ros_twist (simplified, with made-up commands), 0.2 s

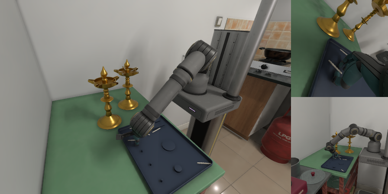R 477 92 2, 0 0 -100, -40 -92 0, 6, tips 15 26 91, 15 53 91, 5 36 63. Base. Camera 664 483 467, -44 -76 -48, -88 48 4

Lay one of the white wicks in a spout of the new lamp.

twist: {linear: {x: 0.000, y: 0.000, z: 0.000}, angular: {x: 0.00, y: 0.00, z: 0.00}}
gripper: {position: 0.000}
thumb: {thumb_x: -0.001, thumb_y: 0.025, thumb_z: -0.006}
index: {index_x: 0.002, index_y: -0.024, index_z: -0.002}
middle: {middle_x: 0.000, middle_y: 0.000, middle_z: 0.000}
cmd_vel: {linear: {x: 0.000, y: 0.000}, angular: {z: 0.00}}
